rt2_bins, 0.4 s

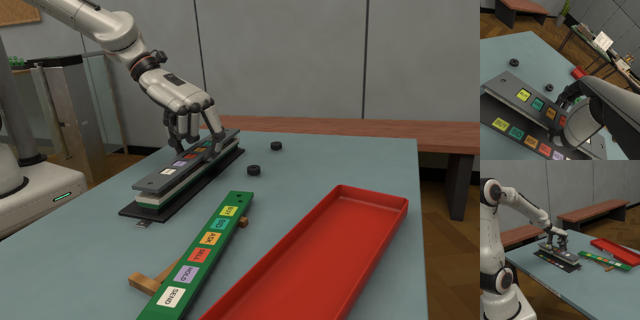R 517 276 918, 0 0 -100, 98 20 0, 57, tips 22 25 176, 34 103 178, 9 103 178, -14 58 81, -31 59 73. Base. Camera 1041 -253 1182, -56 74 -37, 82 57 -9

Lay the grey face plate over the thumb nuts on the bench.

0 128 128 138 128 128 128 176 128 128 128 128 128 128 128 128 128 128 129 127 128 128 128 128 128 128
